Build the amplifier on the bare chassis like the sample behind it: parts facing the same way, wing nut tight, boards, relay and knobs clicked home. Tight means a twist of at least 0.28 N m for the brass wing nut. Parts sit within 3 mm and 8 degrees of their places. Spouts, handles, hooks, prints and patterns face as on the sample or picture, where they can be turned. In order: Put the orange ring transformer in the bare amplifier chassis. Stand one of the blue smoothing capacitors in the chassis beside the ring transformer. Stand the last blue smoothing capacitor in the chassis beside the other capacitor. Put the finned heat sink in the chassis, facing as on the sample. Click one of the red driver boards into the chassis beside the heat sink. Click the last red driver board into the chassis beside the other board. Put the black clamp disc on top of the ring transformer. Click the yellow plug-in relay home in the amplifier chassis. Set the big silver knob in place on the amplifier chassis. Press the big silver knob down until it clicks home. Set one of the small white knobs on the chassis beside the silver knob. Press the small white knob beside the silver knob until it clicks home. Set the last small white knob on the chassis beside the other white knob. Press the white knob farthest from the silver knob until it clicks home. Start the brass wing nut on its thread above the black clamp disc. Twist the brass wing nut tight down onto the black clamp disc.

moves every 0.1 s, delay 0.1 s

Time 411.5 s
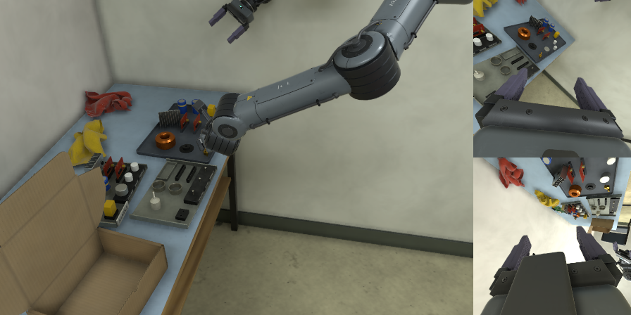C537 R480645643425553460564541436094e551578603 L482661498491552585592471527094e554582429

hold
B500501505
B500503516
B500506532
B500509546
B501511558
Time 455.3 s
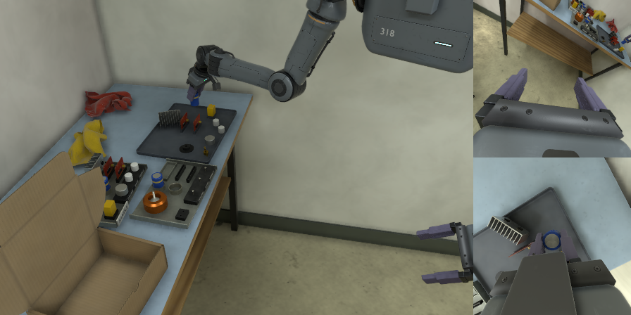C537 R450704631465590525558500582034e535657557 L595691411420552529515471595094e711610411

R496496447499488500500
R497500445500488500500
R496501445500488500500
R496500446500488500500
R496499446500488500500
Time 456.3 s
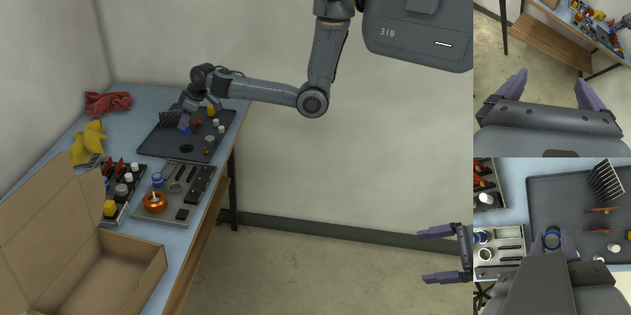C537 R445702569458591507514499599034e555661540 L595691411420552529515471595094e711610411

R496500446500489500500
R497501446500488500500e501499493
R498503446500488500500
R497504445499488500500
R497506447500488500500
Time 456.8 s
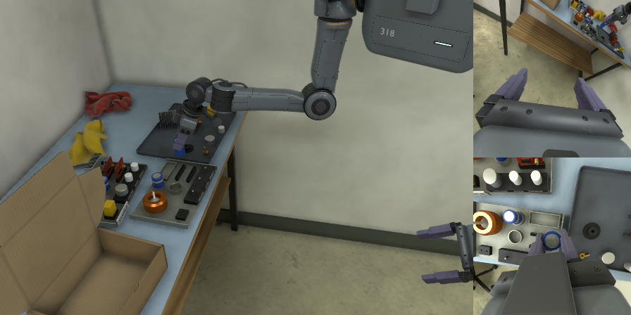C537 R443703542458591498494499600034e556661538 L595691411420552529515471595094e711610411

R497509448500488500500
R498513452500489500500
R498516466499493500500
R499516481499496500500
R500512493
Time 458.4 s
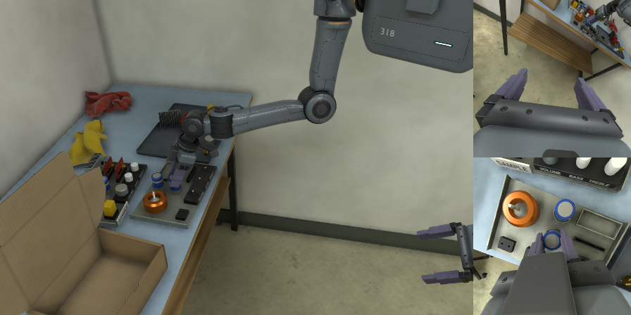C537 R442717515459591489474500596034e553659530 L595691411420552529515471595094e711610411

hold
hold
hold
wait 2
R500493500
R500483500
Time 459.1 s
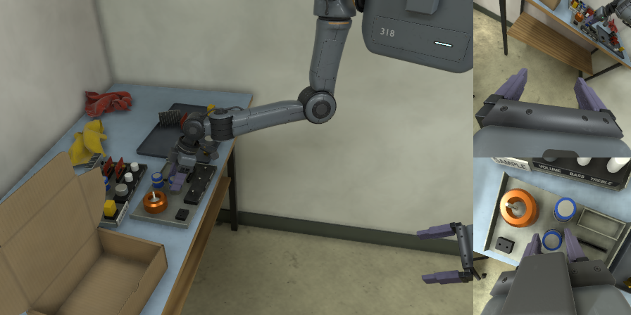C537 R442718515459591489474500596049e553659530 L595691411420552529515471595094e711610411

R499471502
R499464505500500499504
R498468514501500499500
R495478525501501499500
R493490538501501499500
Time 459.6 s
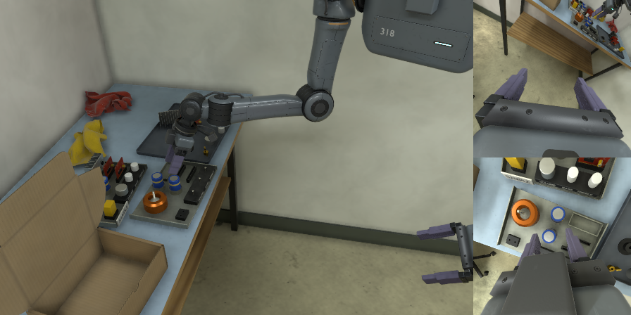C537 R441702521460591490474499597053e551660535 L595691411420552529515471595094e711610411

R491496547502501500500
R491500551503501500500
R491500552503502500500
R491500552502502500500
R491500552502501499500
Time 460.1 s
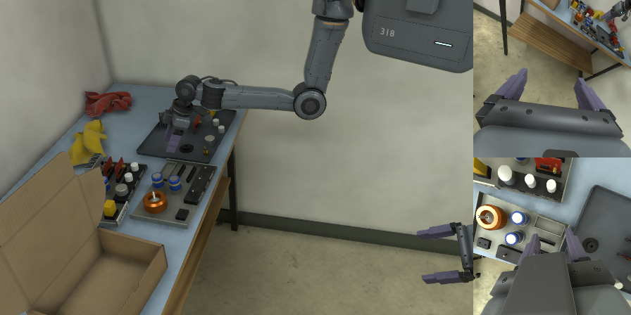C537 R437701545460592494476496597053e548660537 L595691411420552529515471595094e711609411

R491500552502501497500
R491501551502502495500
R492501551502502493500
R493501551501502492500
R493501552501502490500
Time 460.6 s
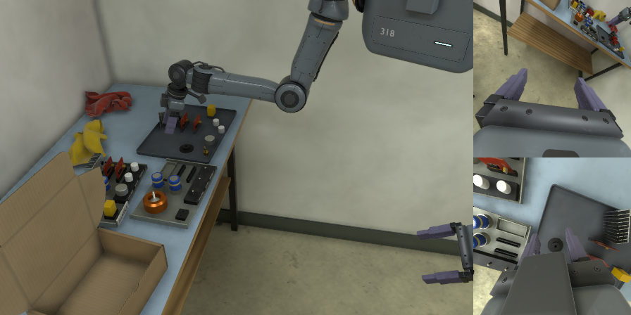C537 R433701574468595498478495598053e537657544 L595691411420552529515471595094e711609411

R493502552501501488500
R493502552501501488500
R494503550501502488500
R495506549501502488500
R494508546501501489500
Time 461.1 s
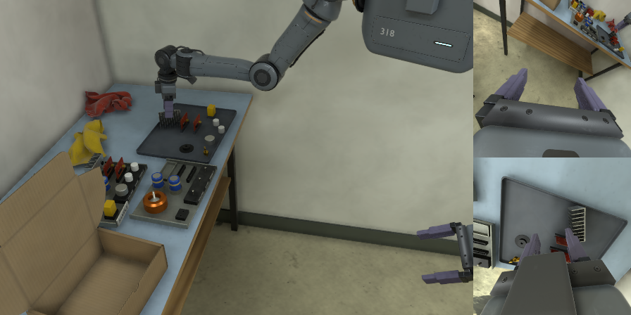C537 R429703602490600499481499598053e519648563 L595691411420552529515471595094e711609411

R496509534501501492500
R498511520
R500511508500500499500
R501507502
R500503500
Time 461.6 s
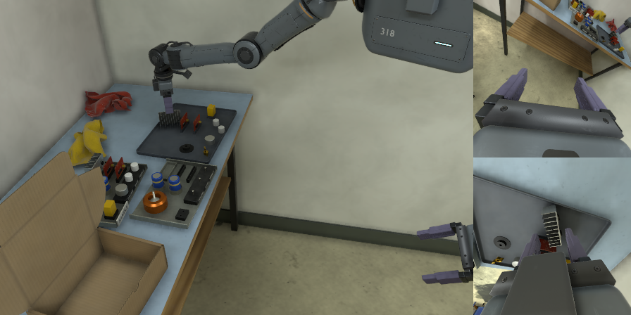C537 R428708615500600500481500598053e507634575 L596691411420552529515471595094e711610411

R500502500
hold
hold
R500505500500501500500
R500510499
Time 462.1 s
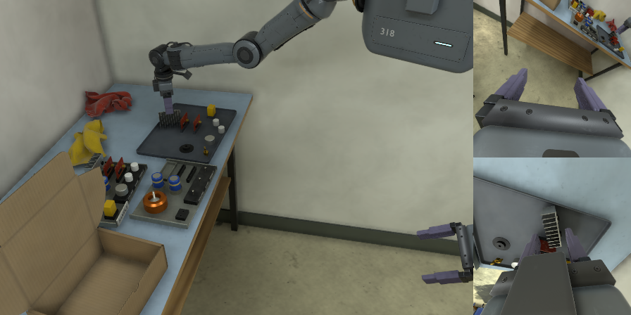C537 R428709615500600500482500598053e507634575 L595691411420552529515471595094e711610411

R499514499500501499500
R499515500500501499460
R499511501500500500460
R500507500500500501460
R501504500
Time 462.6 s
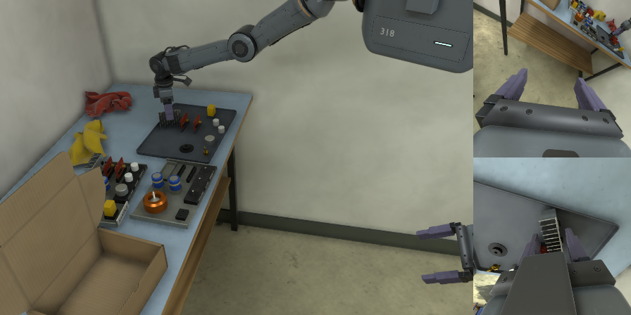C537 R428715615500600500483500599053e503629577 L595691411420552529515471595094e711610411

R501502500500500500460
R500500500500500500464
hold
hold
hold
hold
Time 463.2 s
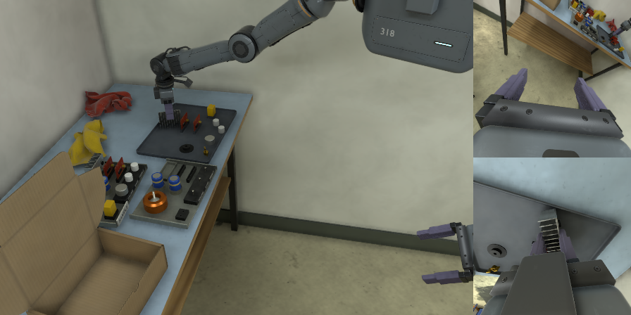C537 R428716615500600500483500599029e504630577 L595691411420552529515471595094e711610411

hold
R500492500
R499482500
R499471498501502500500
R500464494501505500500
R501470485500511502500
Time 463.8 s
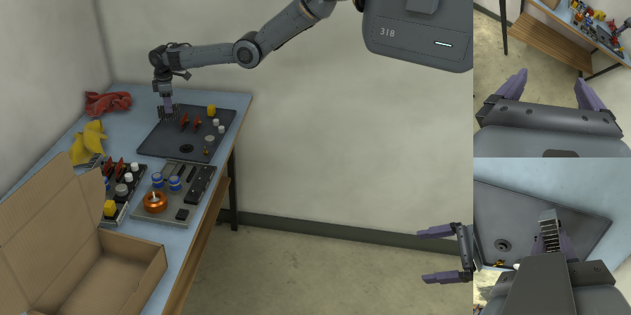C537 R428707614500600501485499599029e507634575 L595691411420552529515471595094e711610411

R501481475500519506500
R501492468500524510500
R500498465499526513500
R499499464498527515500
R499499464497528515500
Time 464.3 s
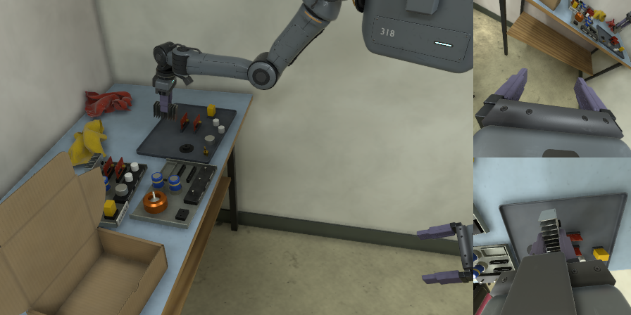C537 R428699599483599503525501597029e518647563 L595691411420552529515471595094e711610411

R500500463495528513500e518513465
R501500463494528511500e513508465
R501500461492528508500e510504470
R502501460491529504500
R503502461490529499500
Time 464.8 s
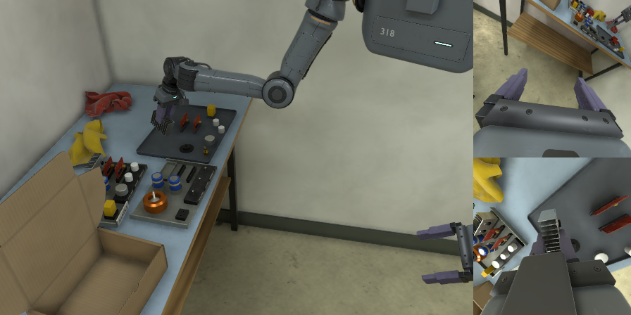C537 R428699578466594507570520569029e527653544 L595691411420552529515471595094e711610411

R504502461489529496500
R505503462490528492500
R506505462490527489500
R506505463491527488500e475486504
R506507464492527487500e478487506
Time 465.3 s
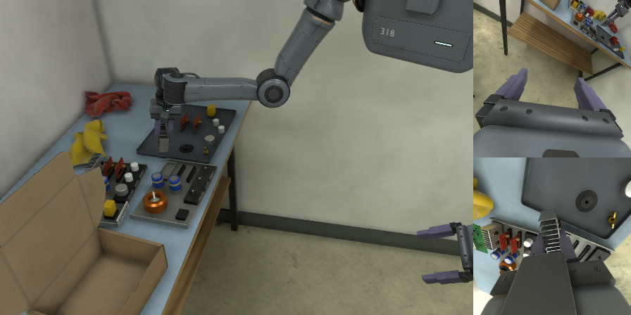C537 R431701555483599504598516513029e519648541 L595691411420552529515471595094e711610411

R507511465494527487500e482488500
R506514467496526489500e487489491
R504516475498519493500e493492484
R502517485499511497500
R501514493499505500500
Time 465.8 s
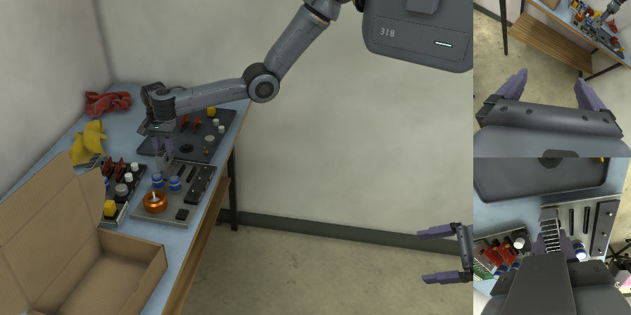C537 R433708541500600500597500475029e512644538 L595691411420552529515471595094e711609411

R500508498
R500503500
R500501500
hold
hold
hold
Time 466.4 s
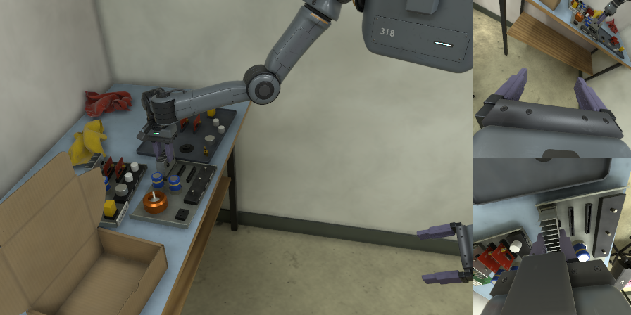C537 R433712539500600500596500472029e513643534 L595691411420552529515471595094e711609411

R499502500
R499504500500501500500
R500506499
R500507499
R500507500
R500505500
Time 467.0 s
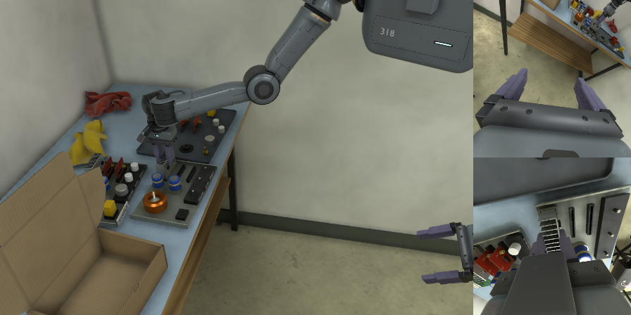C537 R433714539500600500596500471029e513643533 L595691411420552529515471595094e711609411

R500503500
hold
hold
R500502500499500500515
hold
hold
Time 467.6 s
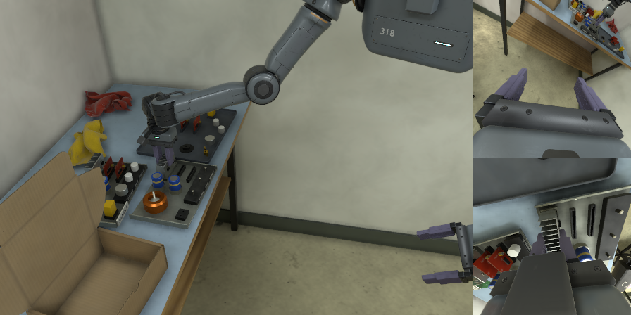C537 R433715539500600500596500471029e513643532 L595691411420552529515471595094e711609411

hold
hold
hold
R501496500
R501489500500499500500
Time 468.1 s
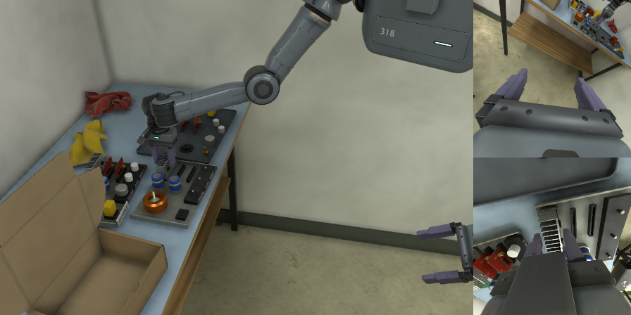C537 R433715539500600499596500471044e513643532 L595691411420552529515471595094e711609411

R502482508502495501500
R504477519504489502500
R507480529506483504500
R509487534507479506500
R510493536509477508540
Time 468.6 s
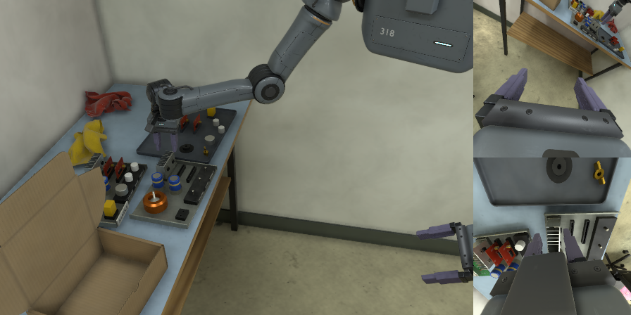C537 R436705550493599507600508495044e520649546 L595691411420552529515471594094e711609411

R510496536510477509540
R509497537511478509540
R509497538512478508540
R509498539512477506532
R510498539511477504500
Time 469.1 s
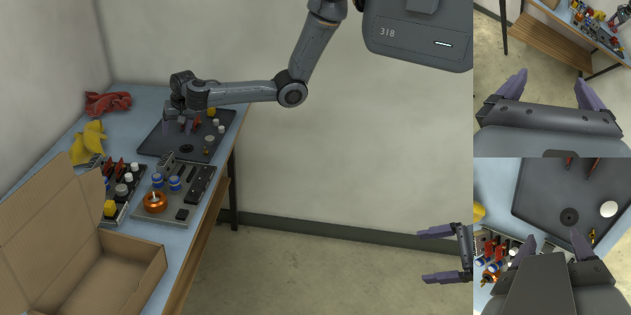C537 R441703569474595519592518536077e536657552 L595691411420552529515471595094e711609411

R511498539511476502500
R512499539510476499500
R512500539508476497500
R512501539507475495500
R513502537505475495500
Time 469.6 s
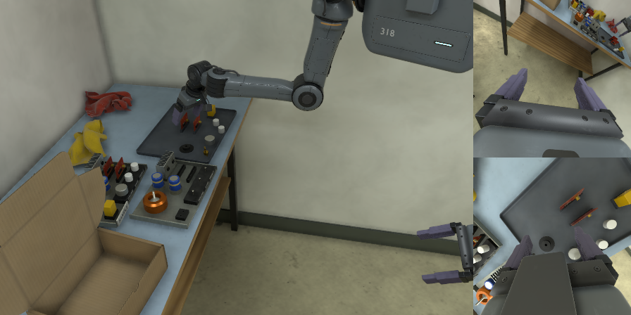C537 R447703590465592521565507575087e550661552 L595691411420552529515471594094e711609411

R513503537503475495500
R511507531502478497500
R507509523502484500500
R504510513501491501500
R502508505
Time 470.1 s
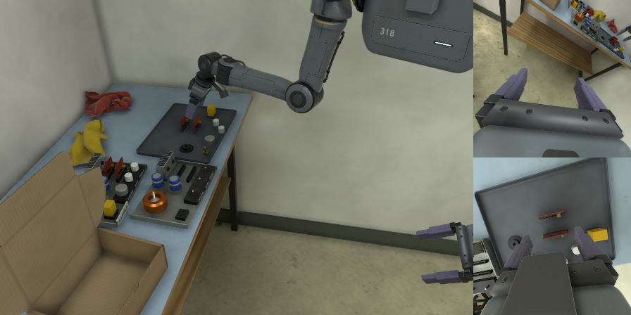C537 R453706606464592512532500595087e547660547 L595691411420552529515471595094e711609411

R500504501500499500500
R500502500
hold
hold
R500506499
R501513499
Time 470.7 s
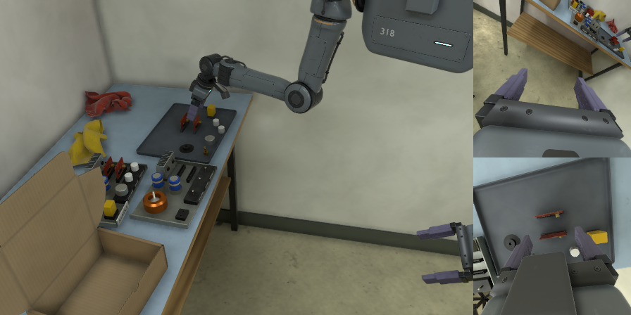C537 R453708607463592511530500595087e546660546 L595691411420552529515471595094e711609411

R501518499500499500500
R500520499501499500460
R500515500501500500460
R501509500500500500460
R500504500
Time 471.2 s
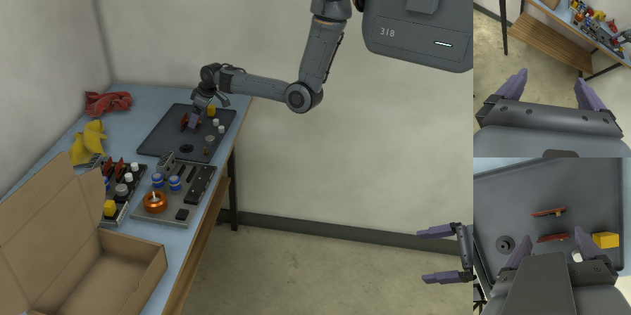C537 R454717607464592512529500596087e546660546 L595691411420552529515471595094e711609411

R499502499500500500460
R500500500500500500460
R500500500500500500490
R500500500500500500490
R500500500500500500490
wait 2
R500494500
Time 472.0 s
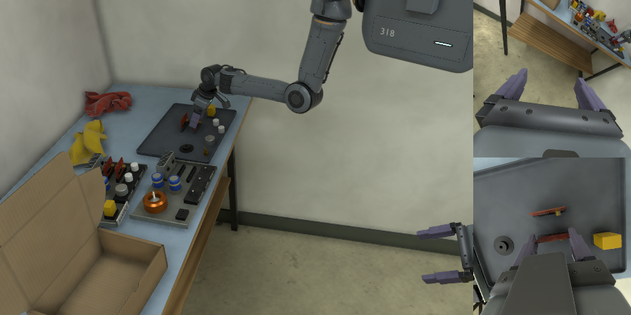C537 R454718606463592511529500596064e546660546 L595691411420552529515471595094e711609411

R500487499
R499485494
R498485486
R496487471
R495490458
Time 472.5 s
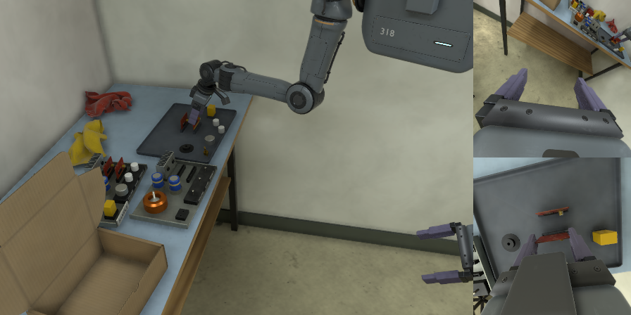C537 R453712604463592511529500596064e547660545 L595691411420552529515471595094e711610411

R494493452
R494495451
R493496451
R493497450
R493497450
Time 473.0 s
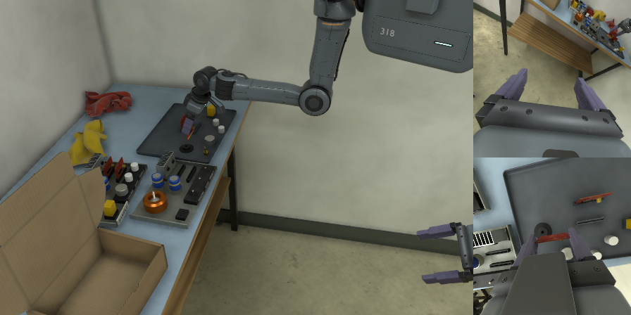C537 R449708576463592512529500596064e556661547 L595691411420552529515471595094e711610411

R494498451
R494499451
R494501450500499500500
R493503452
R494506456
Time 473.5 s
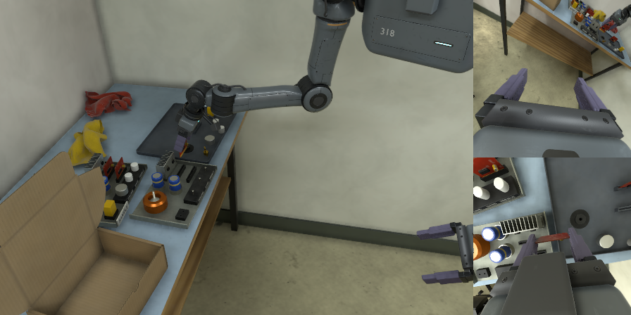C537 R446707551463592512529499596064e554661552 L595691411420552529515471595094e711609411

R496508468
R498510482
R499509493
R500506497
R500503500
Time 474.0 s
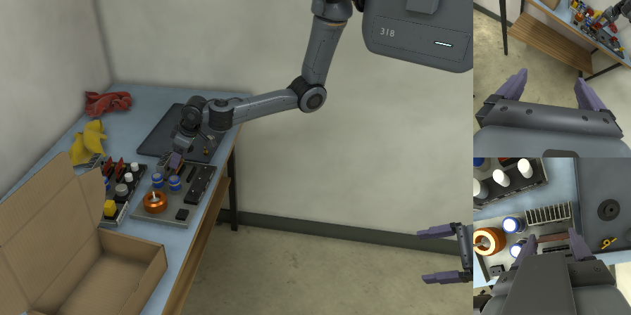C537 R444712537463592512529499596064e549661549 L595691411420552529515471595094e711609411

R500502501
hold
hold
hold
R500502500499499499500
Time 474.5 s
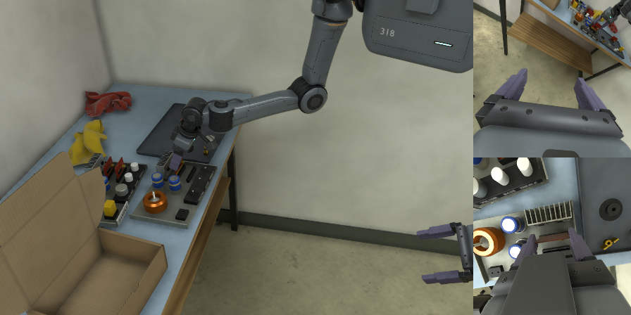C537 R444713536463592511528500596064e550661548 L595691411420552529515471595094e711609411

R501504500499499497500
R501507500
R501510500
R502514500
R504516501
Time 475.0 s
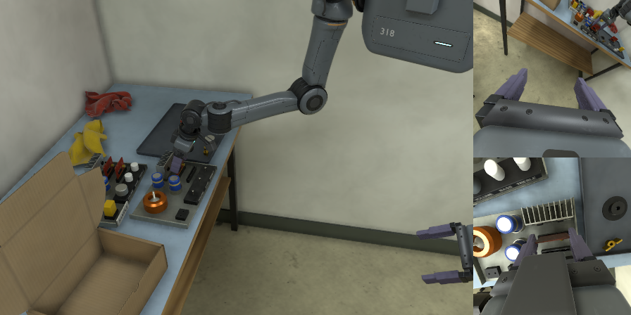C537 R444716536465593510528500596064e549661546 L595691411420552529515471595094e711609411

R506520501
R506522501
R506522502
hold
hold
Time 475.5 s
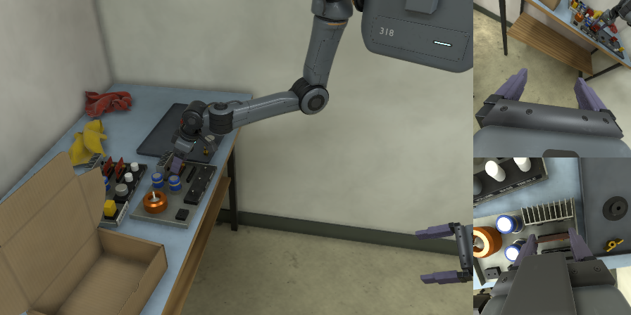C537 R444716536464593510528500596064e551661546 L595691412420552529515471594094e710610411

R505516501
R503510501
R502504500
R501499500
R501498500
hold
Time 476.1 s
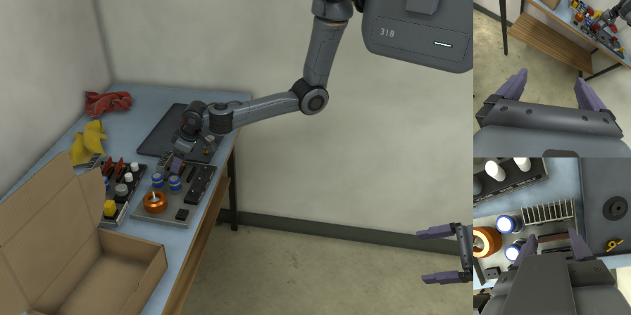C537 R444716536464593510528500596064e550661546 L595691411420552529515471595094e711610411

hold
hold
R500498500500500498515
hold
hold
hold
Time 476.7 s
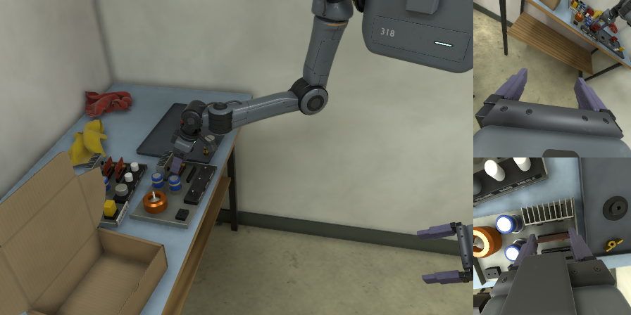C537 R444716536465593510528500596064e550661546 L595691411420552529515471595094e711609411

R501498500
R501500500
R500499500
R500492500
R500483501
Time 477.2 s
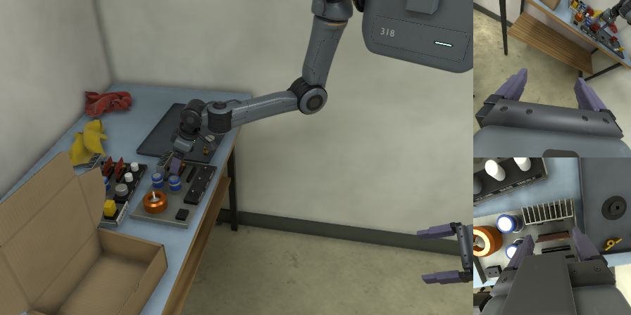C537 R444714536466593510528500596079e549660547 L595691411420552529515471595094e711609411

R499475505
R499470512500500500508
R498476525500500501500
R498487537500501501500
R498496546
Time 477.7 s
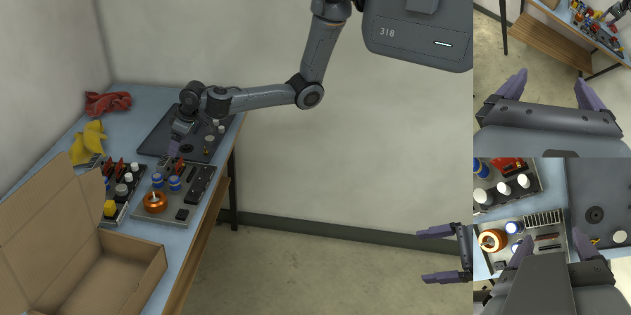C537 R443702544465593510528500596087e548660554 L595691411420552529515471594094e711609411

R497499551500501501500
R497500554501502501500
R497501554501502501500
R496500554
R497501554500502502500
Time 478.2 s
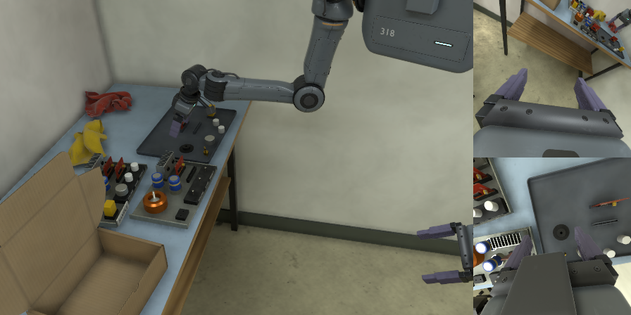C537 R442701573464593511530500595087e550661550 L595691411420552529515471595094e711609411

R497502554
R497503553501502501500
R496504553
R497507550501501501500
R498510537501501501500
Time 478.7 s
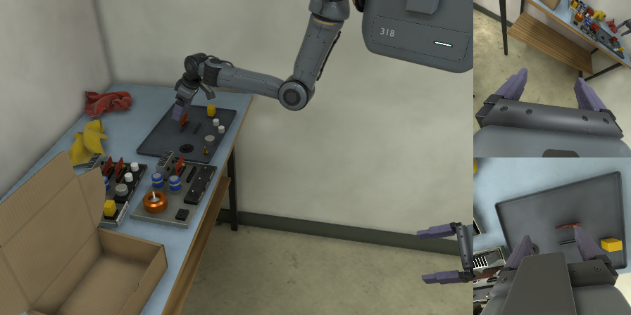C537 R441703602462592513533500594087e541659549 L595691411420552529515471595094e711609411

R499511522
R500510510
R500507503
hold
hold
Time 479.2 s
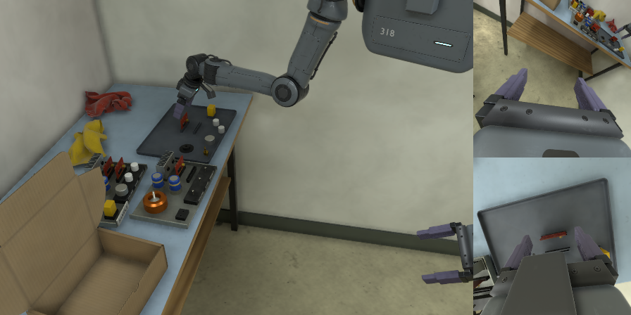C537 R441708611462591514533500594087e536657552 L595691411420552529515471595094e711609411

hold
R501506500500498500500
R502512499500495500500
R501518499500495500500
R500521499500498501460
R500516500500500500460
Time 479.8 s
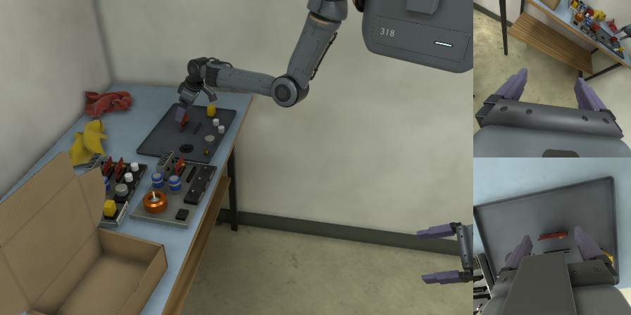C537 R441713611461591512529500596087e536657551 L595691411420552529515471595094e711609411

R501510500500500500460
R500504501
hold
R500500500500500500460
R500500500500500500460
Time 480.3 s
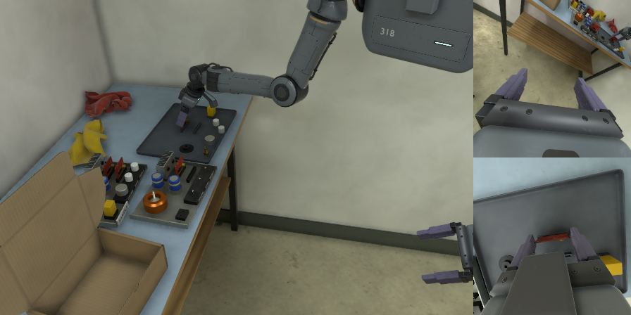C537 R441718610461591512528500596065e535657551 L595691411420552529515471595094e711609411

R500500500500500500490
R500500500500500500490
R500500500500500500490
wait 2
R500493500
R500486499
R501479494
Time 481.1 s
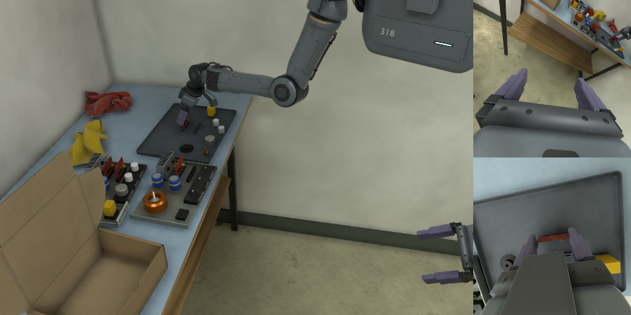C537 R441715610461591512528500596064e536657551 L595691411420552529515471595094e711609411

R503474486
R505475473
R506480461
R507485453
R508490451
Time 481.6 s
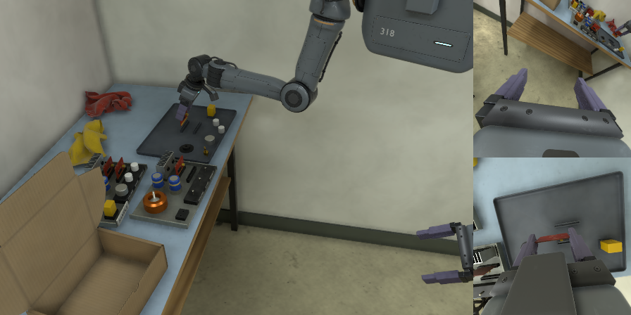C537 R443703597461591512528500596064e542659547 L595691411420552529515471595094e711610411

R509493450
R509495450
R508498450
R508499450
R508499450
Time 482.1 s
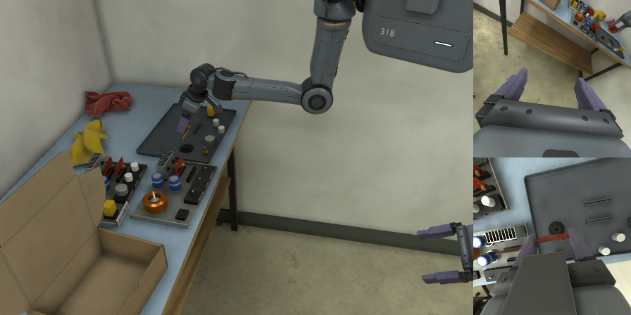C537 R448701569461591512529500596064e556661548 L595691411420552529515471595094e711610411

R508500450
R508502450
R508506451e492499510
R507513457
R506519464
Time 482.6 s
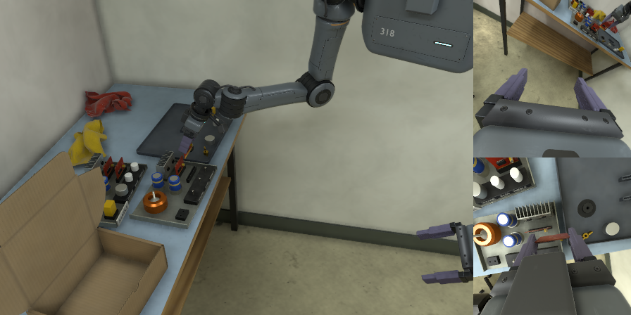C537 R452702542461591512529500596064e557661558 L595691411420552529515471594094e711610411

R504521478
R502520490
R500514497
R500508499
hold
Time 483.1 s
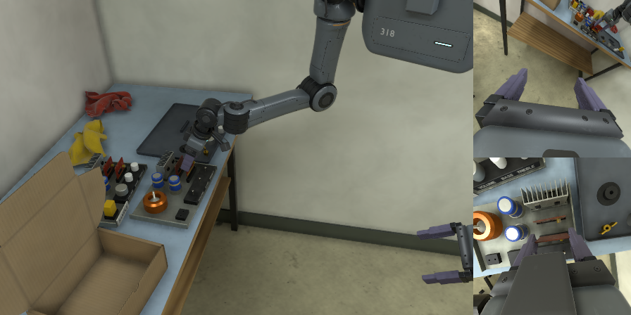C537 R453712534461591512528500596064e557662552 L595691411420552529515471595094e711610411

R500501501
hold
hold
hold
R501502500500499500500
R502504500
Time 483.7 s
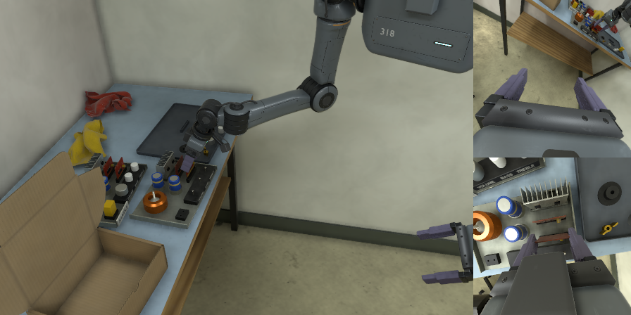C537 R453713534461591511528500596064e558662552 L595691411420552529515471595094e711610411

R502507500501499501500
R501509500
R502513500500500500500
R503515501
R505518502
